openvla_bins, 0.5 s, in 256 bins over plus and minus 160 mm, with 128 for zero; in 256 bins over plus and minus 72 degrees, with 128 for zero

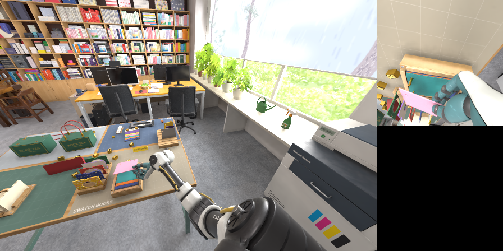R -311 250 732, -99 -6 14, -1 95 31, 0, tips 15 38 125, 24 51 126, 6 53 126, -10 41 61, -22 40 55. Base. Head -46 32. Camera 712, 0 -84 -54

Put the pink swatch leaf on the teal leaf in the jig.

128 140 135 128 127 129 0 128 128 128 128 128 128 128 128 128 128 128 128 128 128 128 128 128 128 128 128
